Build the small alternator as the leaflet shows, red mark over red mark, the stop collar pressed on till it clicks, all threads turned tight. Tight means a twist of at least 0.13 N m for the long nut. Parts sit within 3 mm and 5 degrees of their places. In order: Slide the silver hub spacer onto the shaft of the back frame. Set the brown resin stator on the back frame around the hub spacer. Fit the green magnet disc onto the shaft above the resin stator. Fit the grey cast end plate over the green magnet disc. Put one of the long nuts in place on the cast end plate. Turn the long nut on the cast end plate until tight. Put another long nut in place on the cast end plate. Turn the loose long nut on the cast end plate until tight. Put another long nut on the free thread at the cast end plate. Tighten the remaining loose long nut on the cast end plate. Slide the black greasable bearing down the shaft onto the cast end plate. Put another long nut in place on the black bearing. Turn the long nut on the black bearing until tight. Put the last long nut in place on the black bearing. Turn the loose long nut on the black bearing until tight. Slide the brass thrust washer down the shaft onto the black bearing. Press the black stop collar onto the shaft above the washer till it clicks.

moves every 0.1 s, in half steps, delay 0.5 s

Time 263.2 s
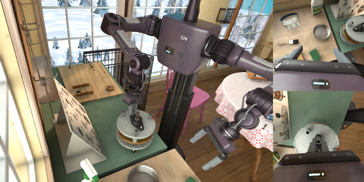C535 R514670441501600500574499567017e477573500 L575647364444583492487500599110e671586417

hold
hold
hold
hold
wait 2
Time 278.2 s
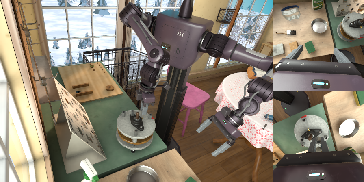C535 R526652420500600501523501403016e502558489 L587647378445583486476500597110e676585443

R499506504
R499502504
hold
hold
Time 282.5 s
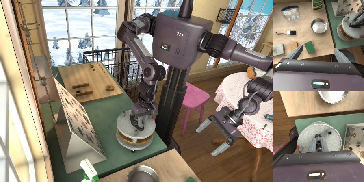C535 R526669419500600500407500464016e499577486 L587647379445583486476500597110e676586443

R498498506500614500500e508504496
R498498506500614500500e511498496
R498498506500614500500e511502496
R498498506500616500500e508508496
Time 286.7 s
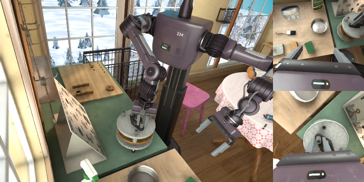C535 R526669419500600501400500501026e502570485 L587647379445583486476500597110e676586443

R499498504500386500500
R499498504500394500474
R500496503500434500500
R500498506500476500500
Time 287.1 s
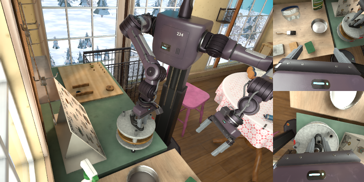C535 R526669419500600500436500424026e502570485 L587647379445583486476500597110e676586443

hold
hold
hold
hold
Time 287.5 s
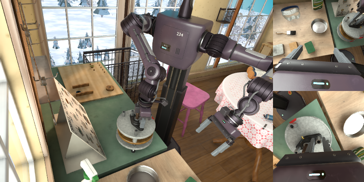C535 R526669419500600500514500401026e504566486 L587647379445583486476500597110e676586443

hold
R499500504500550500500
R499500504500598500500
R499500504500614500500
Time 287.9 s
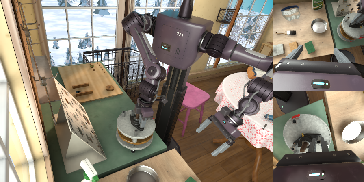C535 R526669419500600500525500403016e505565486 L587647379445583486476500597110e676586443

R497500503500616500500
R497500503500616500500
R497500503499614502500
R497500503499614502500
R496500505500614500500e500520497
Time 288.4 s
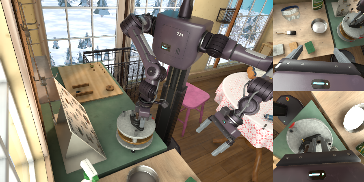C535 R526669419500600500478500402016e503568485 L587647379445583486476500597110e676586443

R496500505500614500500e504504498
R496500505500614500500e507502498
R496500505500616500500e507502498
R498500506500616500500e505504497
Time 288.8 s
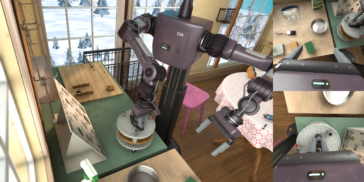C535 R526669419500600500411500454016e500575485 L587647379445583486476500597110e676586443

R498500506500614500500e508504496 Le497490495
R498500506500614500500e507502498
R498500506500614500500e507502498
R498500506500616500500e505504497
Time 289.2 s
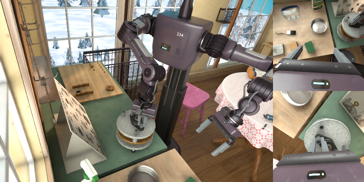C535 R526669419500600500408500538016e499577486 L587647379445583486476500597110e676586443

R498500506500616500500e508504496 Le497490495
R498500506500614500500e508504496
R498500506500614500500e510506498
R499500507500614500500e507502498
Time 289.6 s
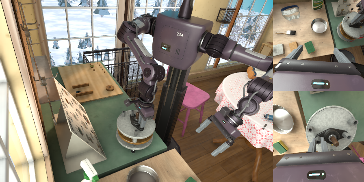C535 R526669419501600500470500595016e499577486 L587647379445583486476500597110e676586443

R499500507500614500500e507502498
R499500507500614500500e508500496
R499500507500614500500e508504496
R499500507500608500510e508504496
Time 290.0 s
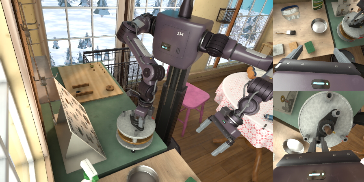C535 R526669419500600500554500584016e498577486 L587647379445583486476500597110e676585443

R498500506500566500500
R498500506500522500500
hold
hold
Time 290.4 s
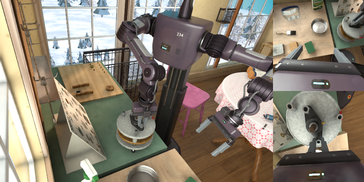C535 R526669419500600499599500513016e498577486 L587647378445583486476500597110e676586443

R502498504
hold
hold
hold
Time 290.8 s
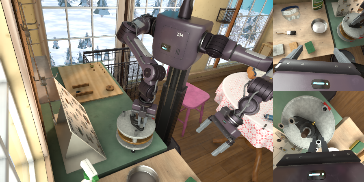C535 R526669419500600500596500472019e498578486 L587647379445583486476500597110e676586443

hold
hold
R499498504500452500500
R499498504500404500500e517476496
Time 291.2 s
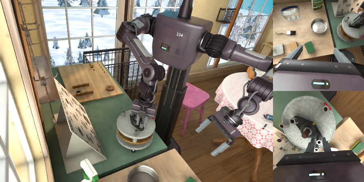C535 R526669420500600500596500473026e498578486 L587647379445583486476500597110e676586443

R500498503500386500500
R499498502500386500500
R499498504500386500500
R499498504500386500500e517488496
R497498503500386500500e515498494
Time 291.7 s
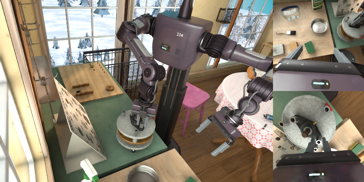C535 R526669420500600500599500487026e499577486 L587647379445583486476500597110e676586443

R499498502500386500500e512504495
R499498504500386500500e508504496
R500500506500384500500e505508497
R499498504500384500500e504506498
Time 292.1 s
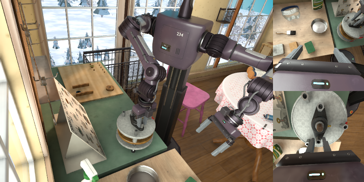C535 R526669419500600500574500567026e501571486 L587647379445583486476500597110e676586443

R499498504500386500500e508504496
R499498504500386500500e508504496
R500498503500386500500e507502498
R500500503498386499500e508502496
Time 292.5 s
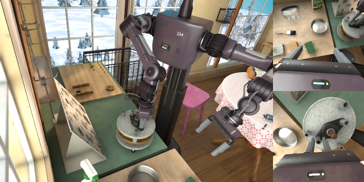C535 R526669419500600500497500600026e502570485 L587647379445583486476500597110e676586443

R499498504500384500500e504504498
R499498504500384500500e504504498
R499500504500386500500e504504498
R499498504500386500500e504504498
